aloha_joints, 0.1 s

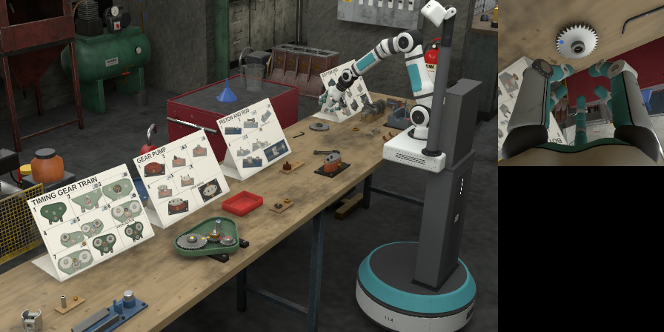R joints 10 15 115 0 15 -17, 658 -106 144, 56 -10 -82, 82 15 55, 51, tips 0 -33 147, 32 -10 146, 19 27 146, -19 27 147, -32 -10 147. Torso joints 627. Base. Camera -974 2759 1247, 55 -73 -41, -80 -60 0
[0.176, 0.265, 2.012, -0.003, 0.255, -0.290, 0.32, 0.000, -0.033, 0.147, 0.032, -0.010, 0.146, 0.019, 0.027, 0.146, -0.019, 0.027, 0.147, -0.032, -0.010, 0.147, 0.627, 0.000, 0.000, 0.000]

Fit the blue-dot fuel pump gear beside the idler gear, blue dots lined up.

[0.173, 0.341, 1.918, -0.017, 0.358, -0.276, 0.39, 0.000, -0.039, 0.147, 0.038, -0.012, 0.147, 0.023, 0.032, 0.147, -0.023, 0.032, 0.147, -0.038, -0.012, 0.147, 0.627, 0.000, 0.000, 0.000]
